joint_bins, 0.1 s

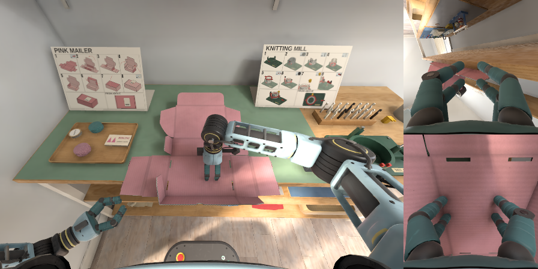R joints 63 24 -83 99 -114 90 74, 414 -35 817, 0 0 -100, -100 -1 0, 80, tips 19 -48 131, 19 48 131, -19 48 131, -19 -47 131. L joints 44 83 -127 99 50 66 -106, 280 299 774, 67 -72 -17, 74 65 17, 21, tips 19 19 131, 19 -19 131, -19 -19 131, -19 19 131. Torso joints 677. Base. Head 0 51. Camera 127 3 1371, 63 0 -78, 0 -100 0

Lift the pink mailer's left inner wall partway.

128 128 128 128 128 128 128 174 128 128 128 128 128 128 128 128 127 128 128 128 130 127 132 131 128 121 131 48 128 128 128 128 128 128 128 128 128 128 128 128 128 128 128 128 128 128
